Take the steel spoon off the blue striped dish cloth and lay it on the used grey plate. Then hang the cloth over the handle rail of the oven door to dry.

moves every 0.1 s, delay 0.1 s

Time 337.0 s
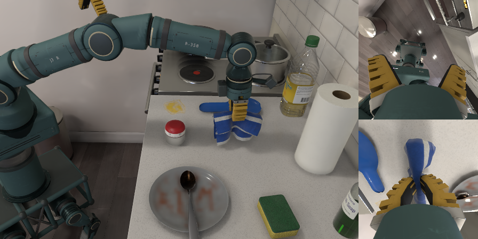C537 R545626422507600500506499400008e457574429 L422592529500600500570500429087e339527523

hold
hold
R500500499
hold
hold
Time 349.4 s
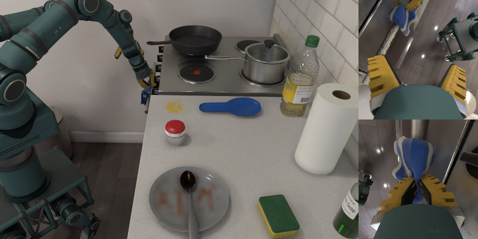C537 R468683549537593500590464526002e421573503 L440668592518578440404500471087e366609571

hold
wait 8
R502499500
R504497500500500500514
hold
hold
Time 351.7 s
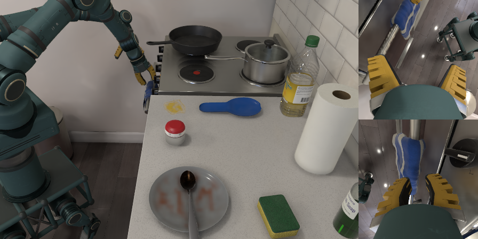C537 R466673549537593500590464526030e419565500 L440668592518578440404500472087e366609571

R484458500499500500540
R484462501500500500537
R488472501
R493482500
R497492500
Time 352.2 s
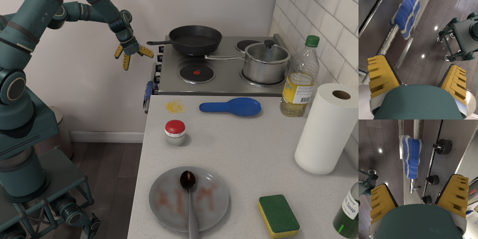C537 R457652549538593500589464527087e413550491 L440668591518578440404500472087e366609571

hold
hold
hold
hold
hold
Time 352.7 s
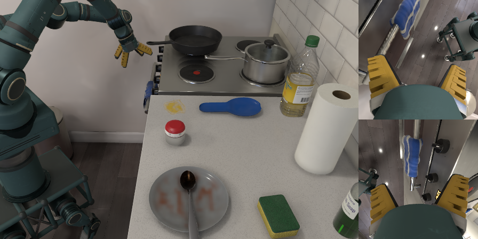C537 R457651549537593500589464526087e413550491 L440668592518578440404500471087e366609571

hold
hold
hold
hold
hold
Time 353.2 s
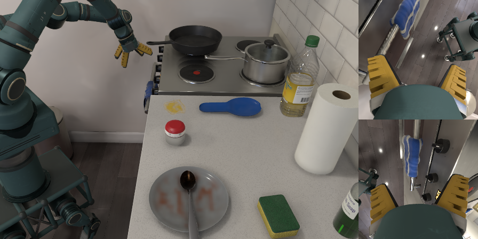C537 R457651549537593500589464526087e413550491 L440668592518578440404500471087e366609571

hold
hold
hold
hold
hold
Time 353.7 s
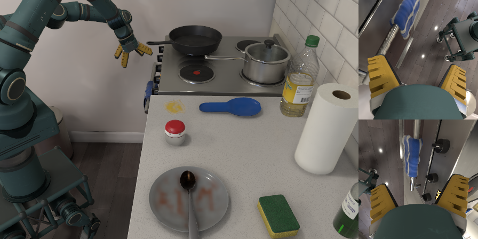C537 R457651549537593500589464526087e413550491 L440668592518578440404500471087e366609571

hold
hold
hold
hold
hold
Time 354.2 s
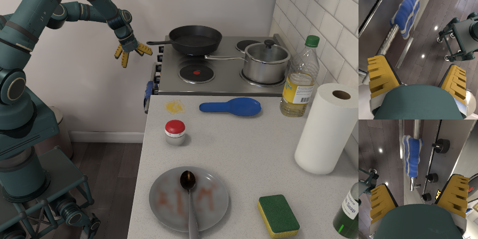C537 R457651549537593500589464526087e413550491 L440668592518578440404500471087e366609571

done
